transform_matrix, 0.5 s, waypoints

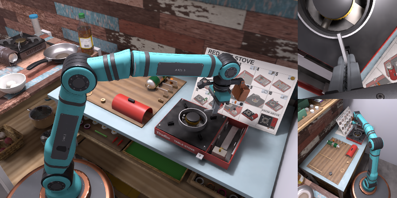R 661 -443 107, -4 1 -100, 57 82 -1, 3. Camera -112 -799 830, 55 54 -64, 70 -71 0
matrix: -0.823 0.567 -0.037 0.661 0.567 0.824 0.015 -0.443 0.039 -0.009 -0.999 0.107; gripper: 0.003

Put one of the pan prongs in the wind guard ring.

matrix: -0.823 0.567 -0.037 0.661 0.567 0.823 0.014 -0.443 0.039 -0.009 -0.999 0.090; gripper: 0.000
